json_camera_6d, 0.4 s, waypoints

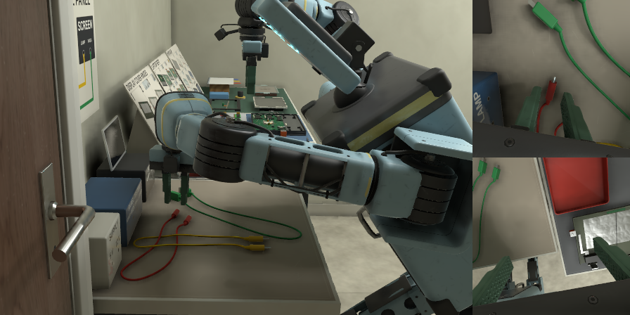R 37 -193 1382, -2 96 29, -1 -29 96, 110. L -141 95 1200, -3 96 29, 99 8 -15, 28. Base. Camera 1289, 2 -96 -29
{"right": {"position": [0.037, -0.193, 1.382], "rotation": [-1.000, -0.019, -0.019, -0.013, -0.293, 0.956], "gripper": 0.110}, "left": {"position": [-0.141, 0.095, 1.200], "rotation": [0.167, -0.277, 0.946, 0.985, 0.080, -0.151], "gripper": 0.028}, "base": [0.000, 0.000, 0.000]}

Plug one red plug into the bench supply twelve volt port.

{"right": {"position": [0.037, -0.193, 1.382], "rotation": [-1.000, -0.019, -0.019, -0.013, -0.293, 0.956], "gripper": 0.110}, "left": {"position": [-0.142, 0.114, 1.196], "rotation": [0.177, -0.279, 0.944, 0.984, 0.077, -0.161], "gripper": 0.028}, "base": [0.000, 0.000, 0.000]}
